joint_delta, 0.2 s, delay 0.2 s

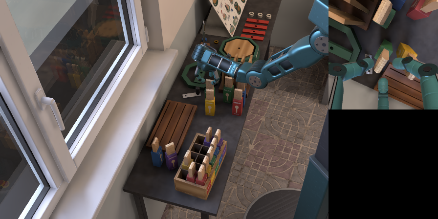R joints -31 33 64 -44 -87 -103, 556 176 174, 6 -7 -100, -67 74 -10, 38, tips 0 -27 152, 24 14 152, -24 14 153. Torso joints 811. Base. Camera -703 859 1527, 64 -23 -73, -42 -90 -9

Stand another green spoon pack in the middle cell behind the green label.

R500502450496535532485t500508500i494497500m508496500 B500500500
